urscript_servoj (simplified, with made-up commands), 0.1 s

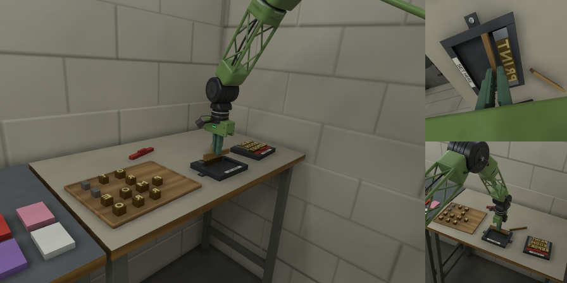R joints 11 59 87 0 34 -97, 957 -178 50, 0 0 -100, 100 -7 0, 7. Torso joints 816. Base. Camera 370 531 395, 62 -72 -30, -74 -67 8
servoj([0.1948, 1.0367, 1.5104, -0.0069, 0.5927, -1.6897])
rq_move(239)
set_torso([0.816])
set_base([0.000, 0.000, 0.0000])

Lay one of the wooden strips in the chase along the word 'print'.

servoj([0.1985, 1.0321, 1.5234, -0.0033, 0.5850, -1.7568])
rq_move(254)
set_base([0.000, 0.000, 0.0001])
